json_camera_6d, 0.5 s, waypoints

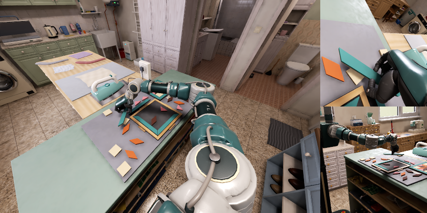R -226 42 688, 0 72 69, -100 0 1, 10, tips 18 29 107, 18 63 108, 7 45 63, -10 43 56, -22 42 51. Base. Head -48 44. Camera 574, 0 -72 -70
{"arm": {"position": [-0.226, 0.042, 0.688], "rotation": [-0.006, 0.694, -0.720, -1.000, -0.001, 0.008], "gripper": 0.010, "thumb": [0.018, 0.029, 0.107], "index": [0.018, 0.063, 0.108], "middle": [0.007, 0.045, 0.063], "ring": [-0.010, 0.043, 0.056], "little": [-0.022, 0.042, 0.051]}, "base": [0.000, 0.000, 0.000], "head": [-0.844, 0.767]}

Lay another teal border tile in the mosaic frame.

{"arm": {"position": [-0.140, 0.009, 0.730], "rotation": [-0.514, 0.594, -0.619, -0.858, -0.352, 0.375], "gripper": 0.000, "thumb": [0.017, 0.034, 0.104], "index": [0.019, 0.056, 0.106], "middle": [0.007, 0.045, 0.063], "ring": [-0.010, 0.042, 0.056], "little": [-0.022, 0.042, 0.051]}, "base": [0.000, 0.000, 0.000], "head": [-0.843, 0.767]}
